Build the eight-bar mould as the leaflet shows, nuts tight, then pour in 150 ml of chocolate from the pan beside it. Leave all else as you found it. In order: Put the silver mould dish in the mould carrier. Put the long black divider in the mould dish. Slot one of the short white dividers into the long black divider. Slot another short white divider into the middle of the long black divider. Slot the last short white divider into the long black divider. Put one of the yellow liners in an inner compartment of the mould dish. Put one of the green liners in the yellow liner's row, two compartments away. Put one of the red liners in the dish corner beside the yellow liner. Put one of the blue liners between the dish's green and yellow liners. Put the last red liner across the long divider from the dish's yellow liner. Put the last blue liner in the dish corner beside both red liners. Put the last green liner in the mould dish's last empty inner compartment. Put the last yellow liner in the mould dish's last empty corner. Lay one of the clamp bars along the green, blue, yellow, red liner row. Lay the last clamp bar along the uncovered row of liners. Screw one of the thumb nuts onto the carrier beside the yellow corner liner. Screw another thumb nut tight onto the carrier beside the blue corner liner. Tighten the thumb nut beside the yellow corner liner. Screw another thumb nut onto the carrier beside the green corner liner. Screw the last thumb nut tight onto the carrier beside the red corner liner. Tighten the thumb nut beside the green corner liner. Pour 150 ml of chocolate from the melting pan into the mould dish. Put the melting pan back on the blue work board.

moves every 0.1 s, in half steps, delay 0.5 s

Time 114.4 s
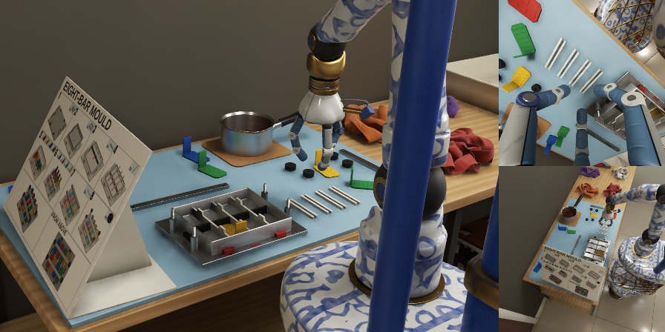C524 R541641584501600509416506446042t500471646i525515647m475515647e560534514

R515536523504514503500
R504526511
R500512504
hold
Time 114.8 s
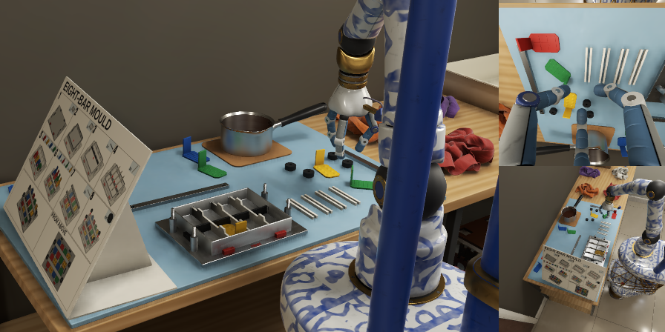C524 R557645602501599512400501501042t500471646i525515647m475515647e559538528

hold
hold
hold
R501514506t500505500i495497500m504497500
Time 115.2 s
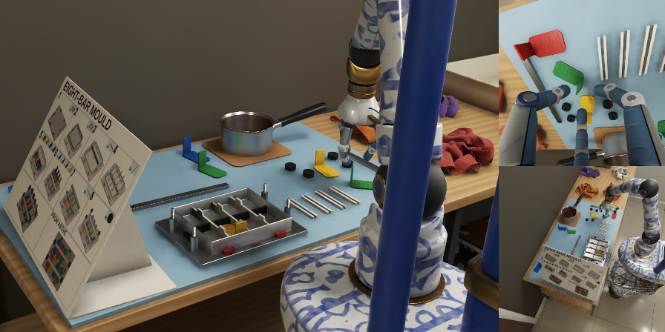C524 R560651607501599514401499512042t500471646i525515647m475515647e559540533

R500528512
R499532514i495497500m504497500
R498530513t500505500i495497500m505498500
R499524510i495497500m505498500e487512518
R500520504t500505500i495497500m505498500e489508513
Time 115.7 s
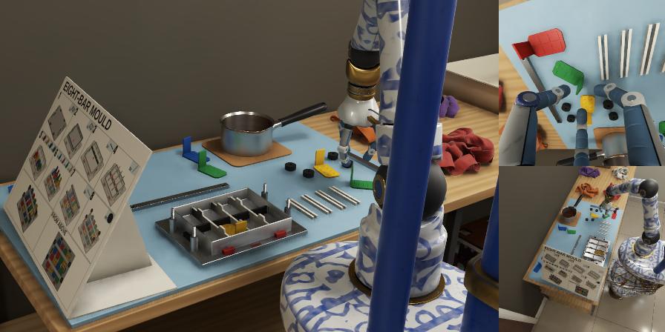C524 R560652608501599514401500511042t500471646i525515647m475515647e558541534

R501512502t500505500i495497500m505497500e495504507
R500508500t500505500i495497500m504497500e498502505
R500504500t500505500i495497500m505497500e501502502
Rt500505500i495497500m505497500
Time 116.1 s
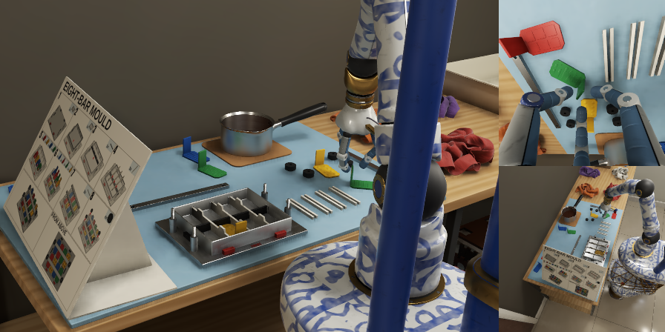C524 R560658610501599514401500511029t500478646i519511647m480512647e557544540

Rt500505500i495497499m505497500
Rt500505500i494497499m505497499
Rt500503500i495497499m505497499
Rt500499500i500499500m505497500
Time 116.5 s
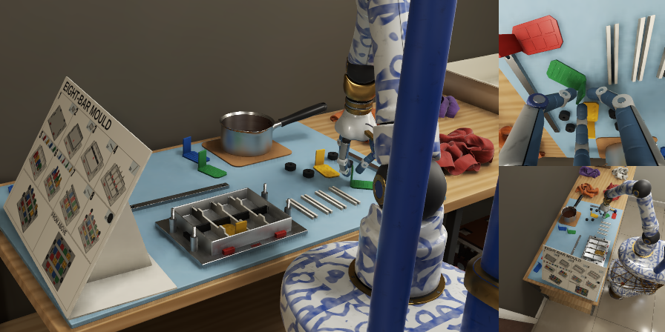C524 R560661611501599514401500511017t500484646i514508647m485509647e556544541

Rm505497500
R500498500m505496499
R500482496t500513494i486492491m513492491
R498466492500502500500t500523487i473485480m523486480
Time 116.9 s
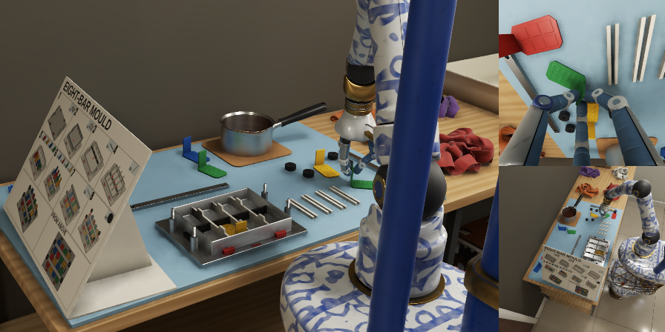C524 R560661611501599514401500511006t500488647i509506647m490506647e556544541

R492462486498516501500t500530480i466481469m530482469
R487462480496536505500t500528481i468481470
R482464471491558509500i469482471m529482471
R479468466489576513500
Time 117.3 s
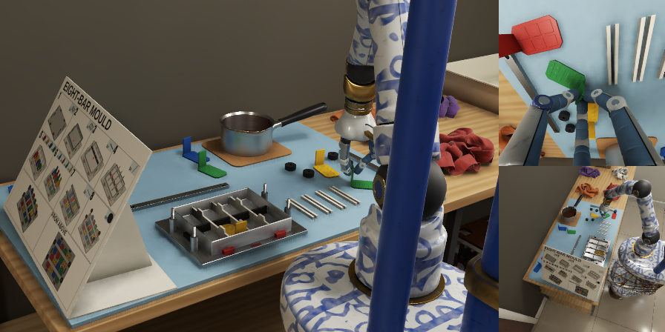C524 R560660611501599514401500511005t500486647i509505647m494504647e556544540

R475472464488586511500
R471476461484588509500
R470478459484588509500
R469480458485588506500
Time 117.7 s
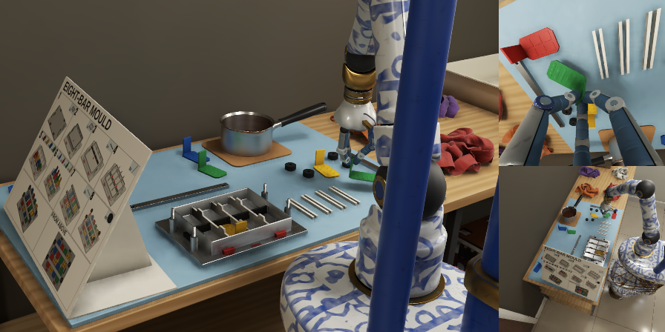C524 R558652607501599512405498530000t500490646i506504645m496503646e555540533

R469482458483590503500
R469484458482590501500
R469484458483588498500
R468486456482588496500
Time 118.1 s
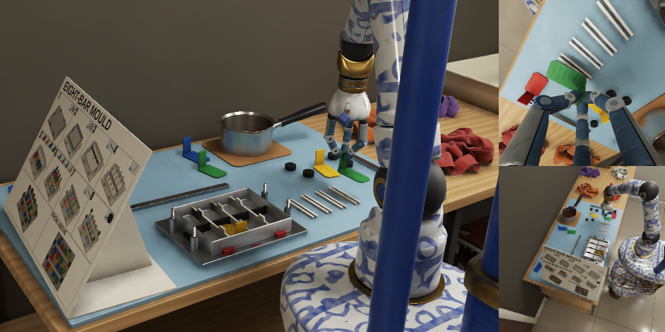C524 R552646598498600502442497582000t500490646i506504645m496503646e554538528

R469488458481588495500
R469488458481588495500
R468488456482588492500
R468490456480586488500
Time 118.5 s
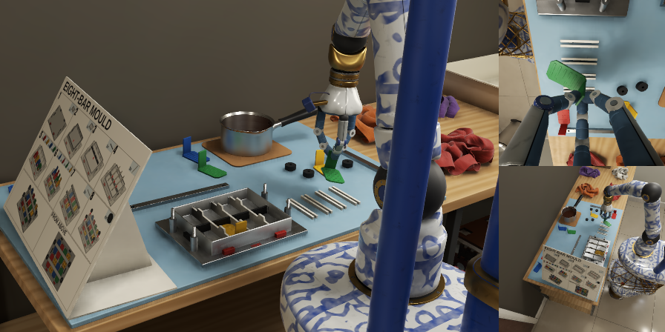C524 R545642589495600493507507600000t500490646i506504645m496504646e553537523

R468490456479586487500
R467492457478586485500
R468494456477584483500
R468496456476586481500
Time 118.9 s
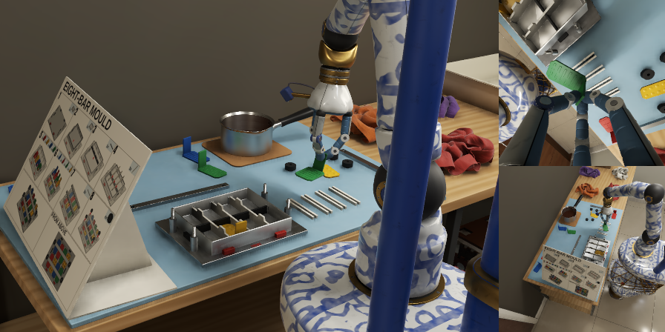C524 R538639579492598484567518572000t500490646i506504645m496504646e553536519

R468498456477586479500
R468500456476582477500
R467506457475582475500
R470512459476576474500
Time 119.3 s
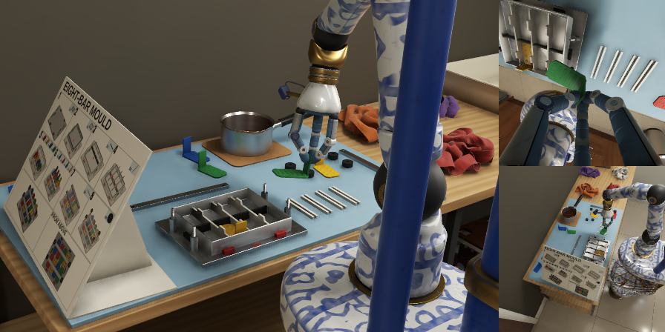C524 R531637569489596475598515514000t500490646i506504645m496504646e552535516

R477520467482558480500
R482526476486540487500
R489528485492520493500e473506508
R496528493
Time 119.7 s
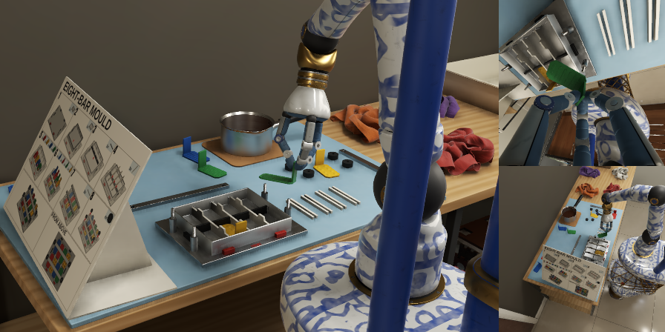C524 R523637559486593465587495451000t500490646i506504645m496504646e552535515

R499518498
hold
hold
hold
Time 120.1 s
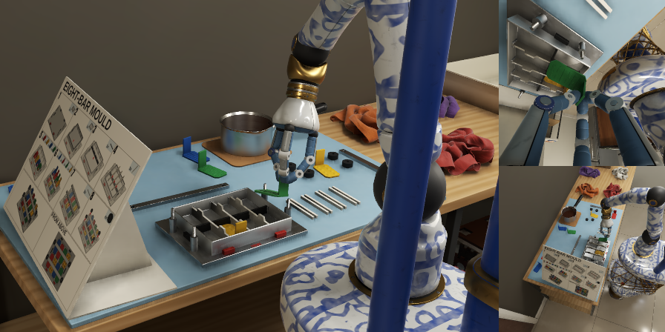C524 R519642552484590459560476424000t500490646i506504645m496504646e547536516

hold
R506498499501500502500
R511498499499500503500
R508506498
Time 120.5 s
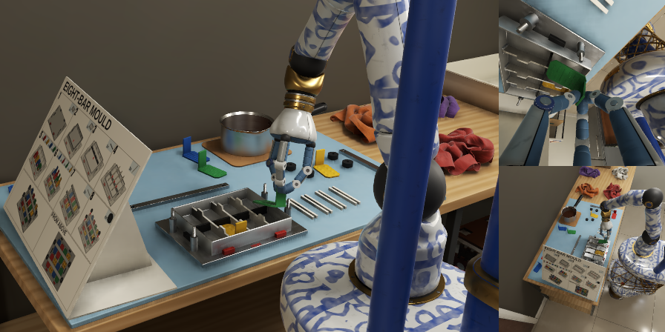C524 R518645552484590459560476424000t500490646i506504645m496504646e545537517

R502514499
R500516500
R501512502
R502510503
R503508505
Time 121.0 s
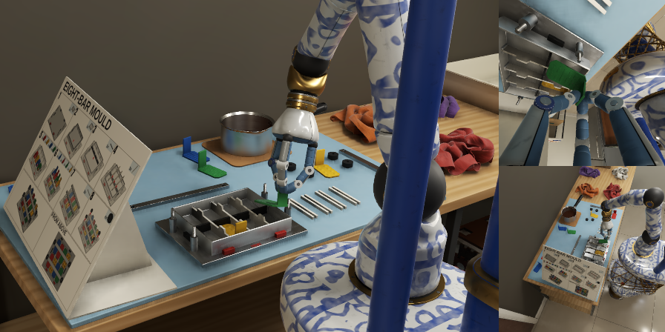C524 R520645551483590459560477423000t500490646i506504645m496504646e546536517

R502506508
R498506508
R497508502507500501500
R500512496514502501500
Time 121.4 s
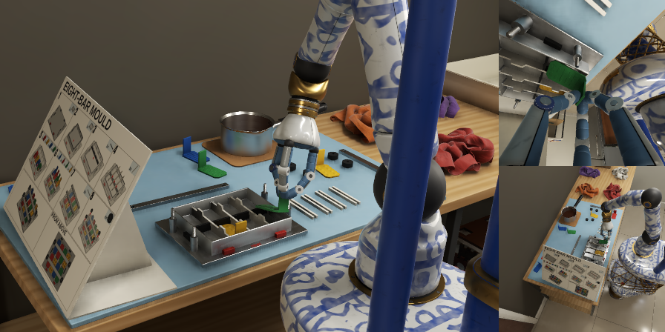C524 R520648551483589459560476424000t500490646i506504645m496504646e544537519

R500516488522504499500
R498518485529504498500
R496518481531504494500
R496518481532502491500
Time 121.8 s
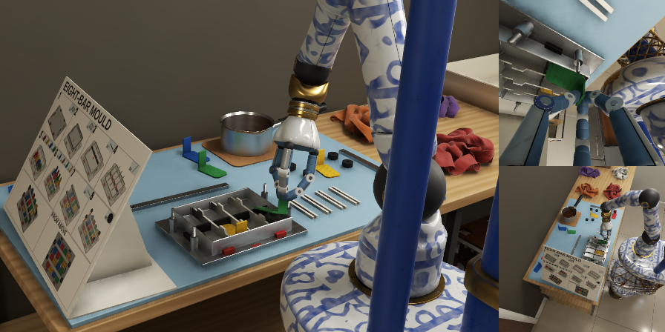C524 R520650553483590459560477424000t500490646i506504645m496504646e543538519

R495514487526500493500
R497510490516500496500
R498506497
hold
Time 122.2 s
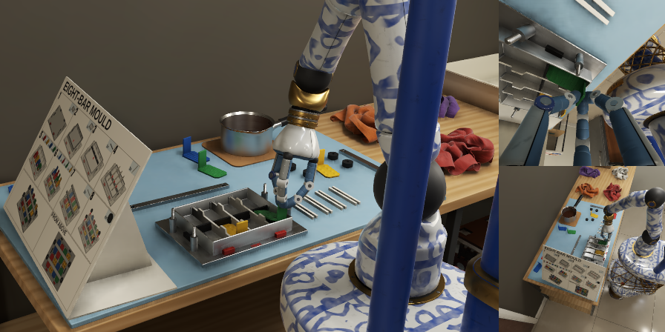C524 R519654550483596476558490419000t500490646i506504645m496504646e551534512

hold
hold
Rt500514492i483489488m516490488
R500498500t500500499i499500500m501500500
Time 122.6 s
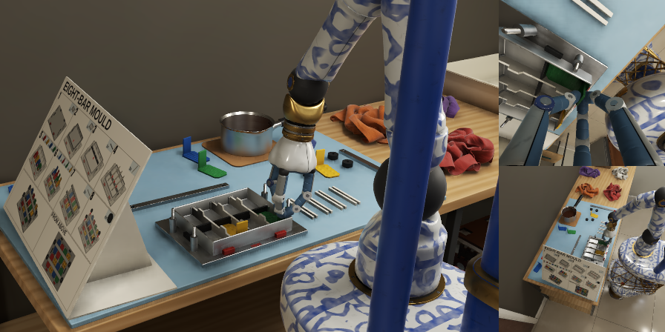C524 R519657548488599491557500418000t500490646i506504645m496504646e555533508

Rt500499500i501500500m499500500
Rt500499500i501501500m499501500
Rt500499499i501501499m499501499
Rt500498499i502501499m498501499
R502498499t500491500i508504500m491504500
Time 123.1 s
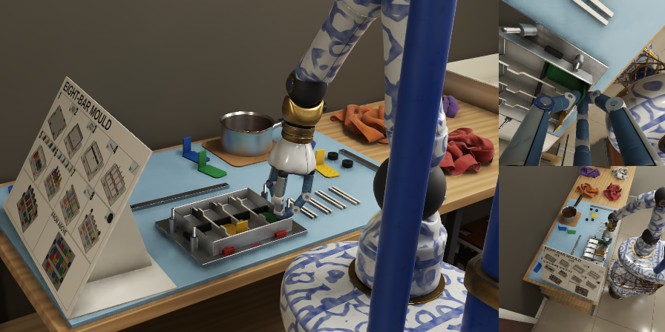C524 R519657548488599491557500418000t500490646i506504646m495504646e555533508

R502494499t500485500i513507500m486507500
R504478503t500485501i515508501m484508501
R512462509500498500500t500492501
R533452525502484499500i507503501
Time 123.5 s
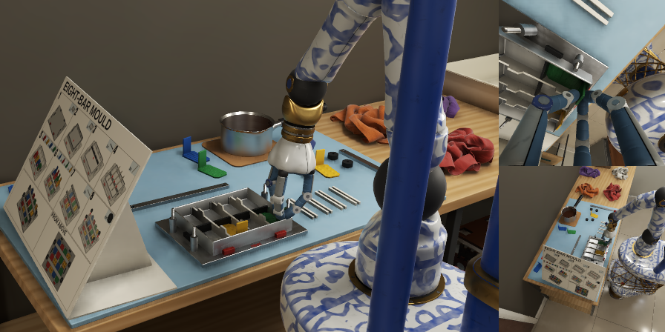C524 R519657548488599491557500418005t500487646i508506646m493506646e555533508

R556452542506466499500
R573460557509452500500
R585470565508444498500m499500500
R589480569509442495500
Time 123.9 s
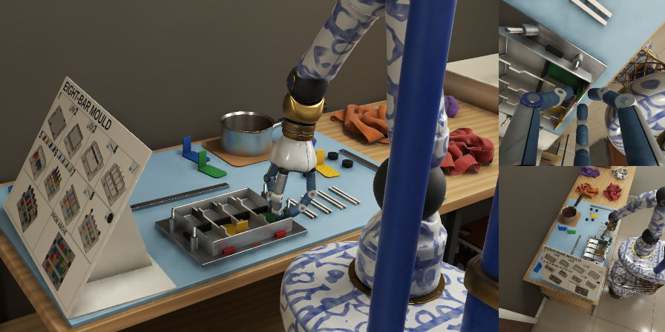C524 R519653548488599491558500418034t500472646i520512646m480512646e560533506

R592486570510442497500
R592488570508442498500
R593492572507440496500
R593496572508440493500
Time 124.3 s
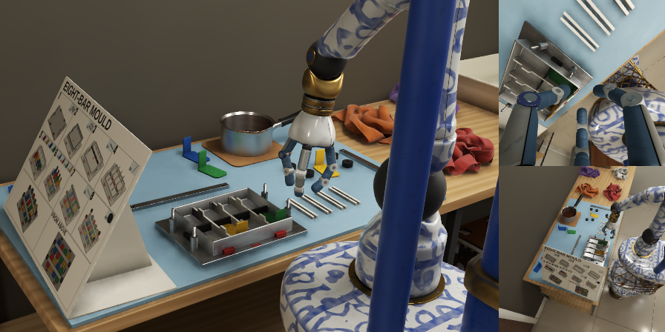C524 R532644559489599493578504437041t500471647i525514647m476514647e567533504

R593498572508442493500
R593502572507440496500
R591506573506440494500
R589512569506442494500
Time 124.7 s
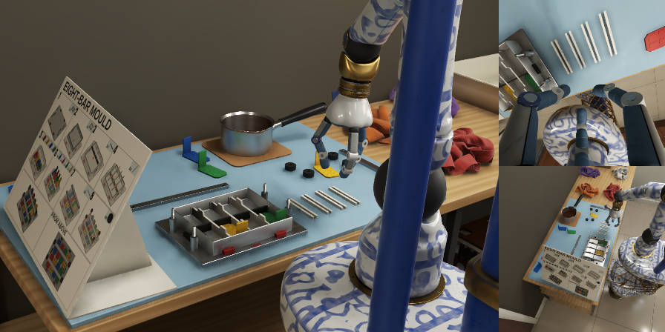C524 R552640574492600495597506477042t500471647i525514647m475514647e561533510

R585520565506444494500
R570532555504456495500
R553540541503468496500
R529538523503482498500
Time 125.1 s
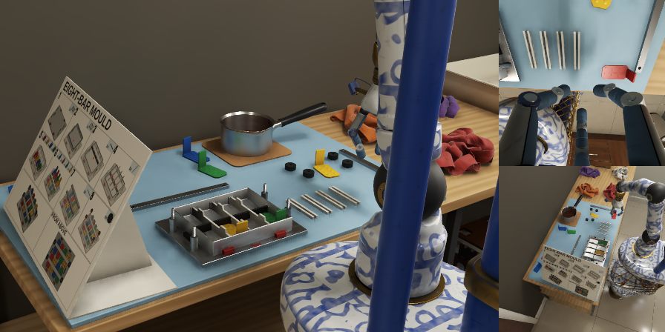C524 R573640589496600497598504521042t500471647i525514647m475514647e553538526

R509532509
R501518502
R500508500
hold
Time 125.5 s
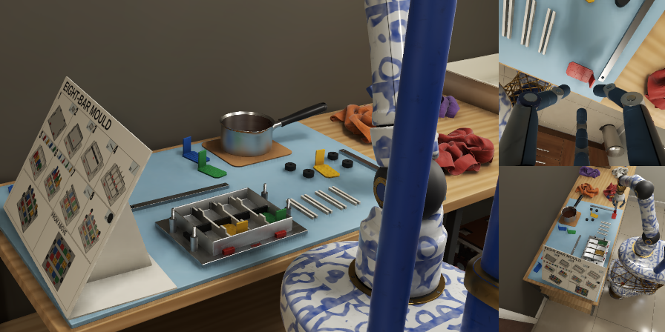C524 R589646602500600499584501555042t500471647i525514647m475514647e555544541

hold
hold
R498512501t500507500i495498500m505498500
R497526502
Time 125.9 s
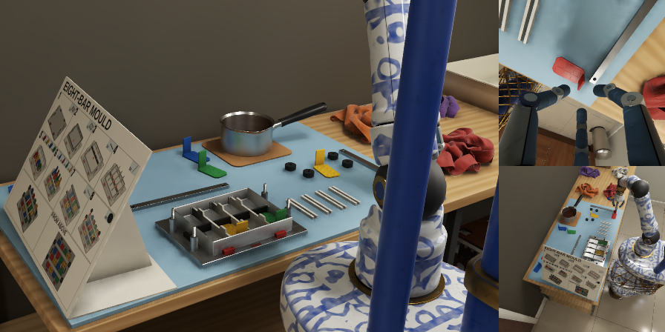C524 R592651604500600500581500559042t500471647i525514647m475514647e556546544

R497532502t500507500i495497500m505498500
R498528501t500507500i495497500m505497500
R498522501t500506500i495497500m504497500
R498518501t500507500i495497500m504497500
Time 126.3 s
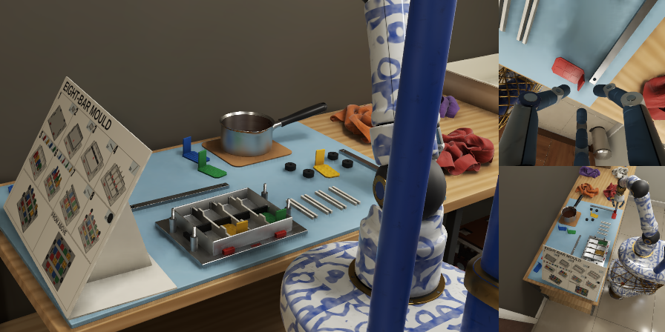C524 R592652604500600500581500559040t500472647i524514647m475514647e556546544

R500514500t500507500i495497500m505497500
R500508500t500506500i495497500m505497500
Rt500507500i495497500m505497500
R500500500t500507499i495497499m505497499
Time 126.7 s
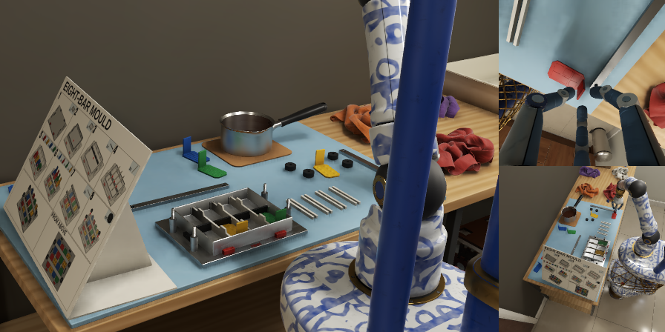C524 R591659604500600500581500559024t500482647i518511647m482511647e556549548

Rt500502499i495497499m505497499
Rt500507496i492495496m508495496
Rt500517489i480487486m520487486
Rt500527481i471482475m529482475
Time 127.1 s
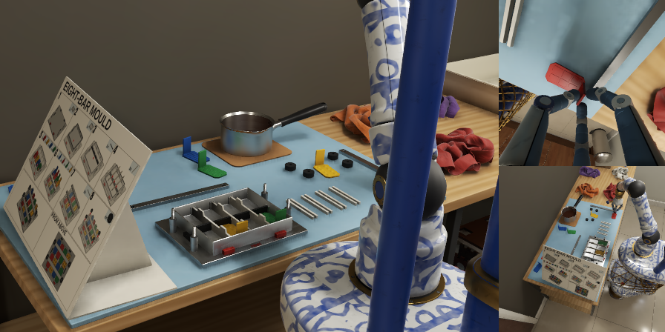C524 R591661604500600500581500559011t500489648i513508647m487508647e556549549

Rt500529479i473481474m527481475
R500496500t500528480i475481476m525481477
R499480498t500527481e491496491
R495464496500498500500i476480477m524481478e491488480
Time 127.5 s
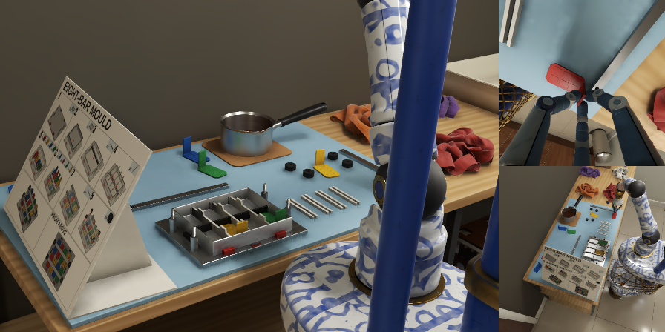C524 R591661604500600500581500559003t500491647i507506645m493506645e556549549

R481460486499482498500m523480478
R466462476498460497500
R447464463497434495500
R436468456494416494500i477479477
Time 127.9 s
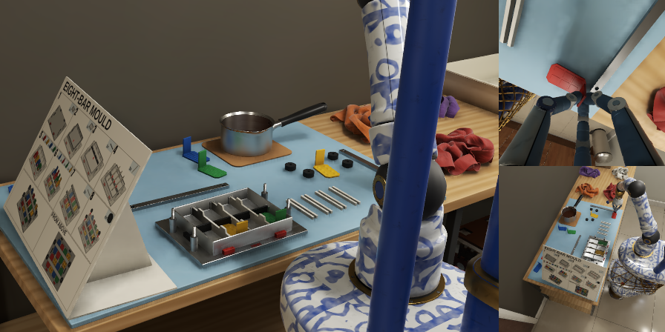C524 R591659604500600500581499559000t500492646i505506644m494506644e555549548

R431472451494408494500
R429476450492406493500
R428480449490406494500
R425482448490406494500m522479479
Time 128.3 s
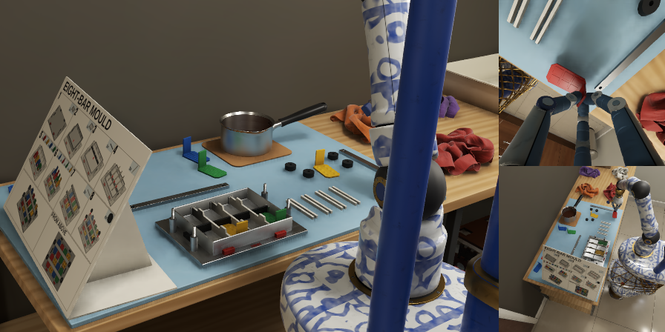C524 R584650599503600500560498580000t500492646i505506644m494506644e554542537

R425484448488404495500i478478478
R428486449485406494500
R427486447485406494500
R425486448485408494500
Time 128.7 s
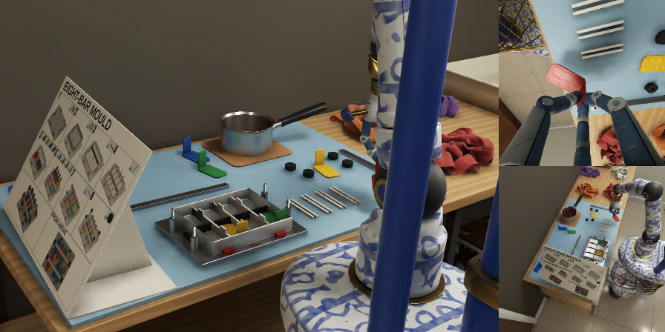C524 R568645588508600499494501600000t500492646i505506644m494506644e556536522

R425488448484408495500t500528480i479478478m521479479
R426490450482408496500
R427490447480406497500
R427490447479408496500
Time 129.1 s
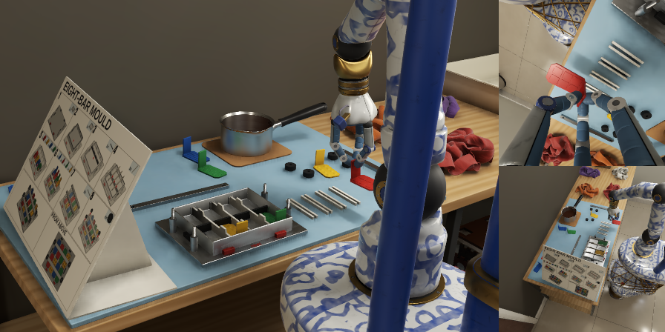C524 R552642577513599498430511571000t500492646i505506644m494506644e559534512

R426492450477410497500i480478479m520479480
R425494448477410497500
R425494448476410498500
R427496447476410498500m519478480
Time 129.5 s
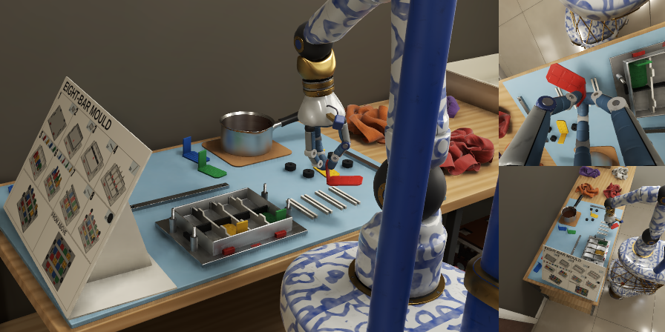C524 R536639565518598498402519505000t500492646i505506644m494506644e559533507

R426498450474410499500
R426498450472410500500
R427500447471410498500i481477480m518478481
R427502447471410498500
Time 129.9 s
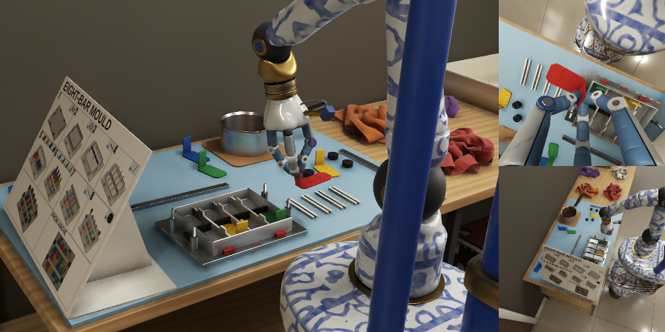C524 R520637554524597496423516438000t500492646i505506644m494506644e555533508

R428506449469412499500
R429512450470416500500
R440520458475432500500
R455526468482452501500t500529479i482477480m517478481e457516506
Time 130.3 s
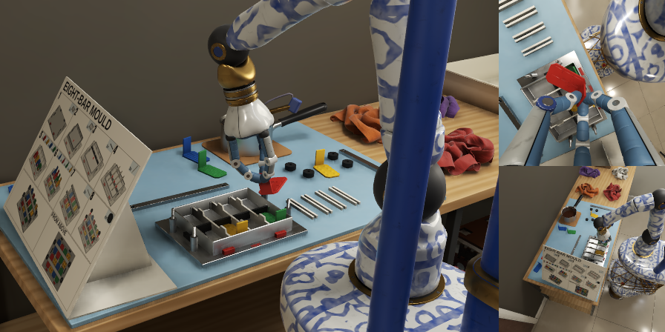C524 R504637542529596495481500402000t500492646i505506644m494505644e546535510

R474530482491476500500
R489528492497492502500
R497518499
Ri483476481m516477482
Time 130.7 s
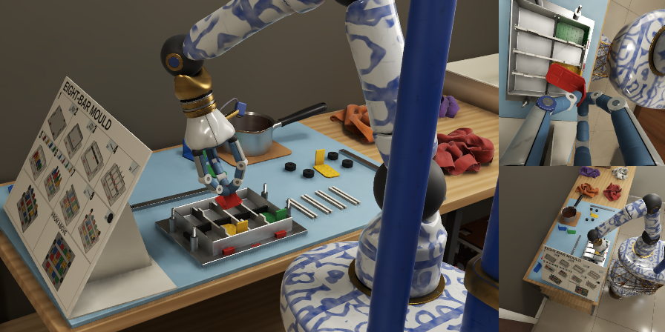C524 R489639532534594494541480411000t500492646i505505644m494505644e535539513

hold
hold
hold
hold
